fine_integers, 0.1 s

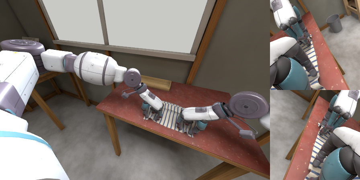R 594 1 871, 0 1 -100, -9 100 1, 14, tips 21 33 154, 23 81 155, 8 54 93. L 561 174 871, 0 -3 -100, -27 96 -3, 18, tips 21 -30 153, 23 -83 155, 9 -54 93. Base. Camera 230 51 1313, 65 47 -60, 59 -81 0
59353,90,87129,1409,-31362,-193,1436,2118,3274,15370,2323,8093,15488,812,5408,9317,56061,17424,87149,4279,-31088,461,1809,2110,-3007,15342,2275,-8305,15461,865,-5406,9307,0,0,0

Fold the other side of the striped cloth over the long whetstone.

59416,528,86929,1412,-31335,-384,661,2118,3883,15320,2320,7593,15488,802,5420,9341,56316,17073,86949,4277,-31103,732,1192,2119,-3500,15343,2275,-7910,15460,861,-5416,9328,1,-14,0
